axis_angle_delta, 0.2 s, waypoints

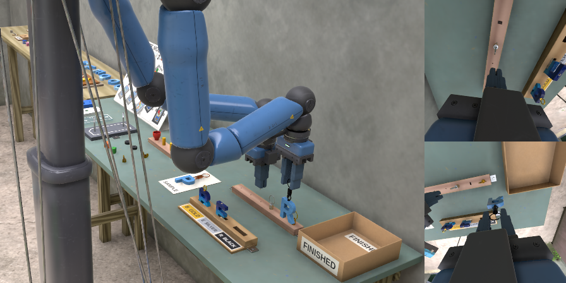R 421 -218 182, 0 1 -100, -2 -100 -1, 25. L 474 -38 87, 0 -1 -100, -100 2 0, 2. Base. Camera -550 -1222 860, 53 75 -38, 83 -56 5

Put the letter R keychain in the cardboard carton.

right position: 4.2 -3.0 0.1; rotation: -0.70 -0.71 -0.01 0.4; gripper: 0.0
left position: -2.5 -0.3 2.0; rotation: 0.54 0.84 0.08 0.2; gripper: 0.0
base: 0.0 0.0 0.0
